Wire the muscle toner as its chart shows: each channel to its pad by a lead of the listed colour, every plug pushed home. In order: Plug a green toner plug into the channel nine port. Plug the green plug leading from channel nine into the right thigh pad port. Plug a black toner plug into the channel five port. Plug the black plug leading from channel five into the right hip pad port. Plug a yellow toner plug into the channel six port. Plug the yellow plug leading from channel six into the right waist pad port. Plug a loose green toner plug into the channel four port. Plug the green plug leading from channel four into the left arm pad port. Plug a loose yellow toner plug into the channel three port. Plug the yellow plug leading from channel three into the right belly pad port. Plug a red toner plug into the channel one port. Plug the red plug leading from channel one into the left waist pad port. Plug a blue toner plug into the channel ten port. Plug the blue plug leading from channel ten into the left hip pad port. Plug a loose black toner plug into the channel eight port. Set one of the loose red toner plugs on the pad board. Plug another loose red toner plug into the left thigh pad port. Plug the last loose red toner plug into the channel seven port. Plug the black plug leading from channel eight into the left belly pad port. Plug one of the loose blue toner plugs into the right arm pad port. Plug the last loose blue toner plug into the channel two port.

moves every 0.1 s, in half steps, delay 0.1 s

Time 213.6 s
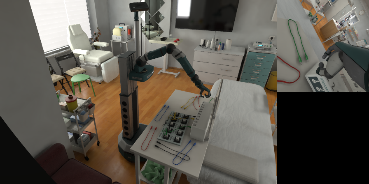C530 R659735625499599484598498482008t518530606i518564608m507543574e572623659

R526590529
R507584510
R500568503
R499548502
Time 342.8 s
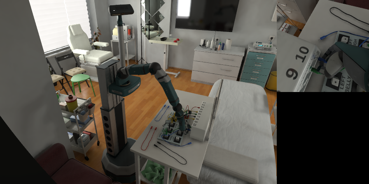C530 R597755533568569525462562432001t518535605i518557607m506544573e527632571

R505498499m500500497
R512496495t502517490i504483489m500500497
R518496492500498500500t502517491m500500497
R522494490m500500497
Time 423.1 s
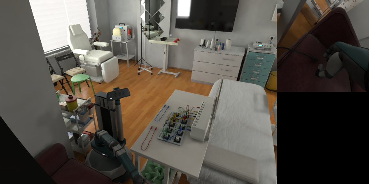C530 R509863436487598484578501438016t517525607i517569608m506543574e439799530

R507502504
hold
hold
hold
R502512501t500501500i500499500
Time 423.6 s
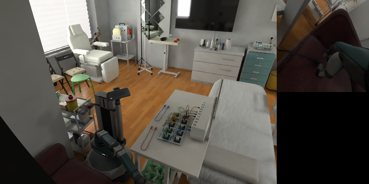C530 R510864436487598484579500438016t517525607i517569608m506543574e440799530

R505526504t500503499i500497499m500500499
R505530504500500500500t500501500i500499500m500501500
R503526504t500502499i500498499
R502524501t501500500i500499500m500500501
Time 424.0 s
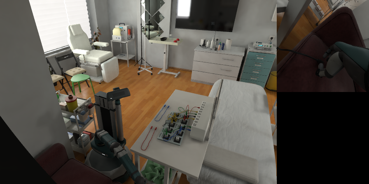C530 R511869437487598484579500438014t517527606i517568608m506544574e441801530

R500520500t500501499i500498499m500499500
R500512500t501503499i501496499m500500497
Rt500501500i500499500m500500499
Rt500499501i500501502m500500501
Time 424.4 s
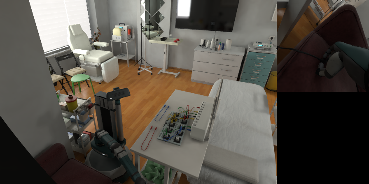C530 R511871437487598484579500438010t518529605i518565606m506544572e441802530

Rt500503501i500497502
hold
Rt500504500i500496501
Rt500503500i500496501
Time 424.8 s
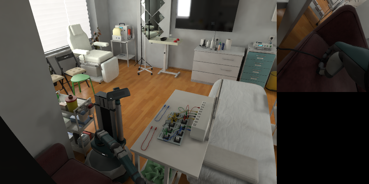C530 R511871437488598484579500438006t517531606i518563607m506543574e441802530

Rt500503500i500496501
Ri500496501
Rt500499500i500500501
Rt500500499i500499499
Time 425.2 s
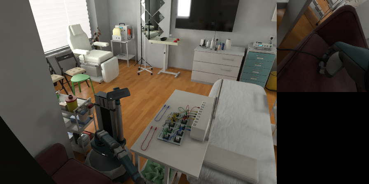C530 R511871437488598484579500438003t517533607i518560608m506543574e441802530

Rt501502498i501497498m500500497
Rt501504498i501495498
Rm500500497
Rt500504499m500500497
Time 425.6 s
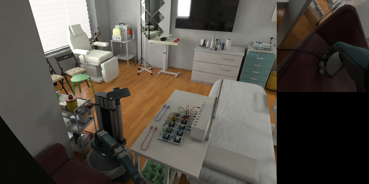C530 R511871437488598484579500438002t518534605i519559606m506543571e441802530

Ri500496500m500500497
Rm500500497
Rt500504498m500500497
Rt500505498i501495499m500500497
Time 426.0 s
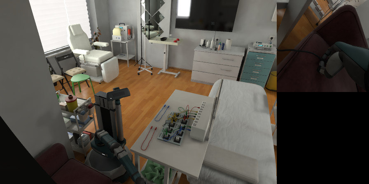C530 R511871437488598484579500438001t518535606i518558607m506543567e441802530

Rm500500497
hold
Ri501495498m500501498
hold
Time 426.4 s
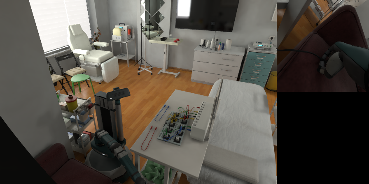C530 R511871437488598484579500438001t518535606i519558607m506544564e441802530

hold
hold
hold
R497492501t501506497i501493497m500501500
R496476500t501510495i501490495
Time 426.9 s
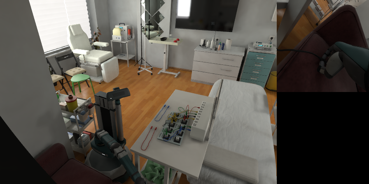C530 R511871437488598484579500438001t518535606i519558607m506544563e441802530

R491460496
R484458492500502500500t500506497i501494497m500500499
R471462486500504500500t500504498i501495498
R458464481500506500500
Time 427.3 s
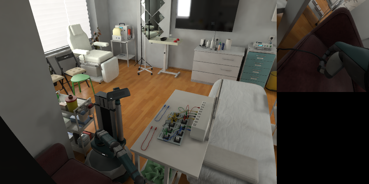C530 R509864436487598484578500438001t518535605i519557607m506545563e439797530

R449466477500508500500
R448466479500508500500
R448466479500508500500
R449462482500508500500
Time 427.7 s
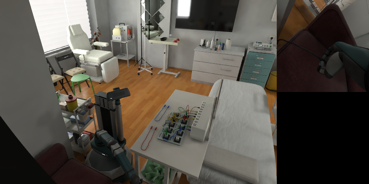C530 R498857432486598484575500433001t518535606i519557607m506545562e433790530

R449460486500508500500
R448456488498508499500
R451452491498506499500
R451448496498506499500
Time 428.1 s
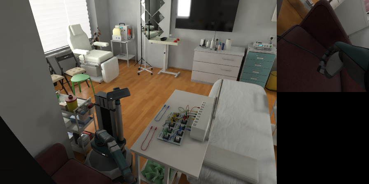C530 R488848429486598484571499429001t518535606i519557607m506545562e428782531

R455444500498506499500
R456442503496506498500
R459440507496504498500
R459438507496504498500t501505498
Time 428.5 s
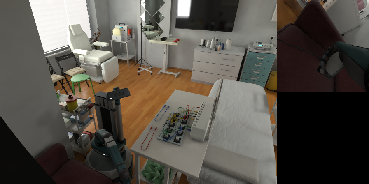C530 R478836429487598482568496426001t518535606i519557607m506545562e422771535

R459440507496506498500
R459440507496506498500
R460440509496504498500
R460440509496504498500
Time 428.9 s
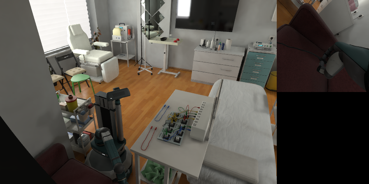C530 R470823430487597480565493424001t518534606i519557607m506545562e417763541

R460438509495506497500
R460438509496506498500
R460440509496504498500
R462442508496504500500
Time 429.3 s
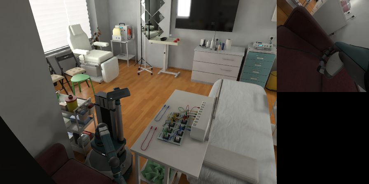C530 R461810432488597477562489422001t518534606i519557607m506545562e412756547

R469450509496504498500
R476464508498504499500
R485480504
hold
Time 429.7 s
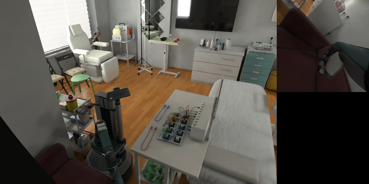C530 R456800434488596475560486421001t518534606i519557607m506545562e409752551

hold
hold
R500498500
hold
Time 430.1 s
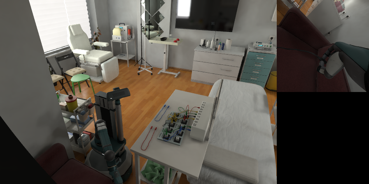C530 R455800434488596475560487421001t518534606i519557607m506545562e409753550

hold
R500500500
hold
hold
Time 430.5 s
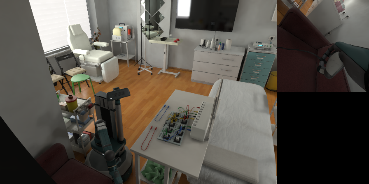C530 R455800434488596475560487421001t518534606i519557607m506545562e409753550

hold
Rt499505499i501495497
hold
hold
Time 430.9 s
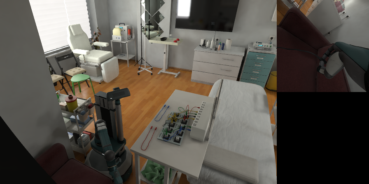C530 R455800434488596475560487421001t518534606i519557607m506545562e409753550

hold
hold
R500498500
R500494500e499492502
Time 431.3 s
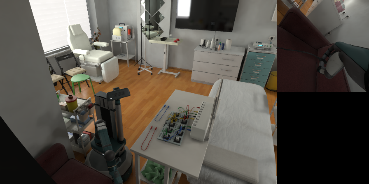C530 R455800434488596475560487421001t517534607i519557607m506545562e409753550

R500486500e499484502
R500478500e499476502
R500470500e499470502
R500462500e499464502
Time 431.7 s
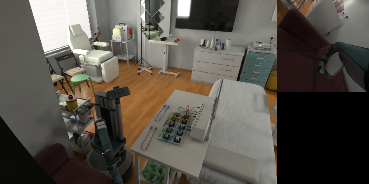C530 R455796434488596475560487421001t517534607i519557607m506545562e409748550

R500456500e499458502
R500450500e499456502
R500444500e499456502
R499448502e499456502
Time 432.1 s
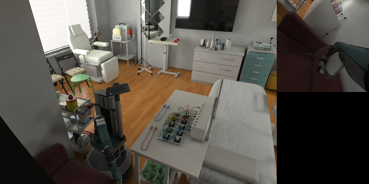C530 R455785434488596475559486421001t517534607i519557607m506545562e409739550

R499456502e499456502
R500456500e499456502
R500456500e500456500
R502456501e499456502
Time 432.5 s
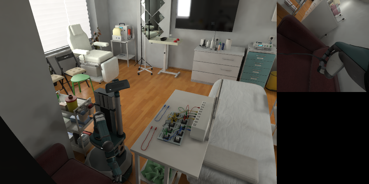C530 R455775434488596475559487421001t517534607i519557607m506545562e409729550

R502456501e499456502
R500458500t501505497e499456502
R500456500e499456502
R500454500e499456502
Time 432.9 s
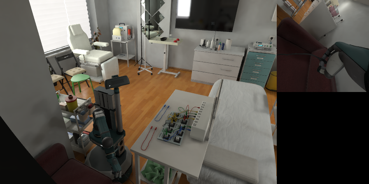C530 R455766434488596475560487421001t518534606i519557607m506545562e409720550

R500456500e499456502
R500456500e499456502
R500458500e499456502
R500456500e499456502
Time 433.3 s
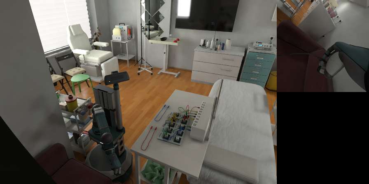C530 R455756434488596475560487421001t518534606i519557607m506545562e409710550

R500454500e499456502
R500456500e499456502
R500456500e499456502
R500456500e499456502
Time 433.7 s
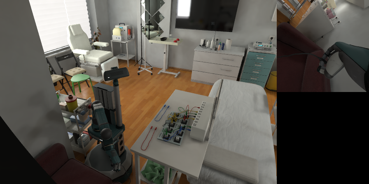C530 R455747434488596475560487421001t518534606i519557607m506545562e409701550

R500456500e499456502
R500454500e499456502
R499456502e499456502
R499454502e499456502
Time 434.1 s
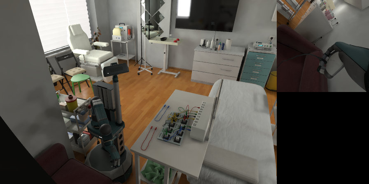C530 R455737434488596475560487421001t518534606i519557607m506545562e409691550

R500456500498500499500e499456502
R500458500e500458500
R500460500e500460500
R500460500e500460500
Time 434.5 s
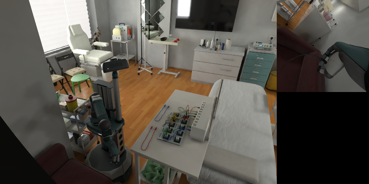C530 R455728434489596474559486421001t518534606i519557607m506545562e409682551

R500462500e500460500
R500462500e500460500
R499466502e500460500
R499472502e500462500
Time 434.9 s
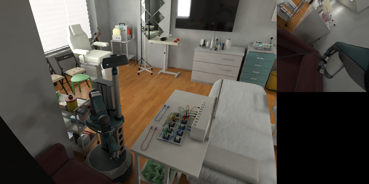C530 R455720434489596474559486421001t518534606i519557607m506545562e409674551

R500478500e501472498
R500488500e501486498
R500496500
hold
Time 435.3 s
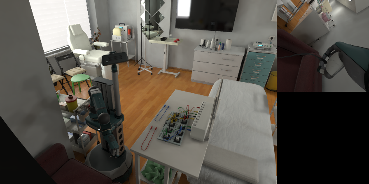C530 R455718434489596474559486421001t518534606i519557607m506545562e409670551

hold
hold
hold
hold
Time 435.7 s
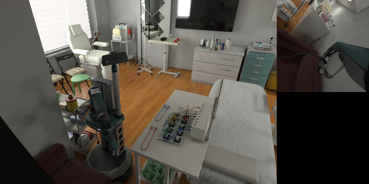C530 R455718434489596474559486421001t518534606i519557607m506545562e409670551

R500496500
R500492500e501492498
R500484500e500484500
R499476502e500476500
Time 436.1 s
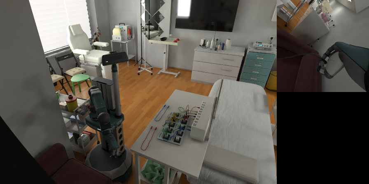C530 R455716434489596474559486421001t518534606i519557607m506545562e409668551

R499468502e500470500
R500460500e501464498
R500454500e501460498
R500450500e501460498
